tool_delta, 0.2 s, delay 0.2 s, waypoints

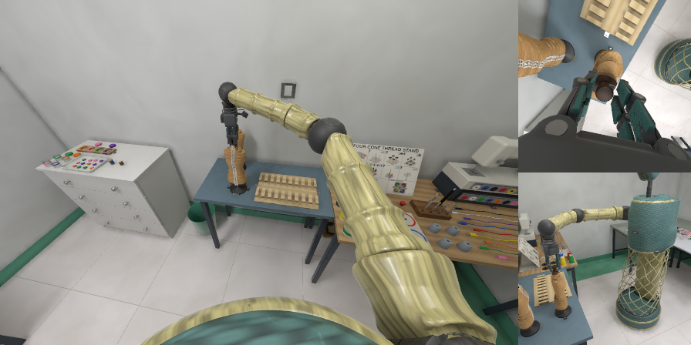R -139 455 821, -1 100 0, -2 0 -100, 36. Base. Head -10 40. Camera 824, 0 64 77, 100 0 0

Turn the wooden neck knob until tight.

R500500500499501407500 B500500500
